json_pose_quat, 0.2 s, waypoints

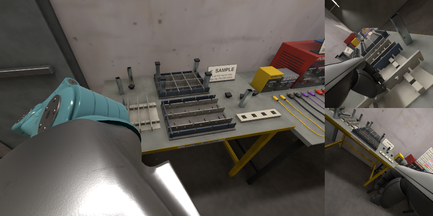R 462 -317 225, 0 1 -100, 50 87 1, 13, tips 15 33 124, 21 61 125, 5 60 125. L 52 678 53, 5 -1 -100, -95 31 -5, 0, tips 15 -38 124, 21 -53 125, 3 -53 125. Base. Head 62 44. Camera 80 73 607, 34 63 -70, 88 -48 0
{"right": {"position": [0.462, -0.317, 0.225], "rotation": [0.001, 0.259, 0.966, 0.003], "gripper": 0.013, "thumb": [0.015, 0.033, 0.124], "index": [0.021, 0.061, 0.125], "middle": [0.005, 0.060, 0.125]}, "left": {"position": [0.052, 0.678, 0.053], "rotation": [0.018, -0.586, 0.810, -0.020], "gripper": 0.000, "thumb": [0.015, -0.038, 0.124], "index": [0.021, -0.053, 0.125], "middle": [0.003, -0.053, 0.125]}, "base": [0.000, 0.000, 0.000], "head": [1.075, 0.769]}

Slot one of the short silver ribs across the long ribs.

{"right": {"position": [0.461, -0.317, 0.226], "thumb": [0.015, 0.033, 0.125], "index": [0.020, 0.061, 0.125]}, "left": {"position": [0.053, 0.678, 0.072], "rotation": [0.015, -0.590, 0.807, -0.022], "gripper": 0.001, "thumb": [0.017, -0.057, 0.117], "index": [0.020, -0.042, 0.120], "middle": [0.004, -0.046, 0.121]}}
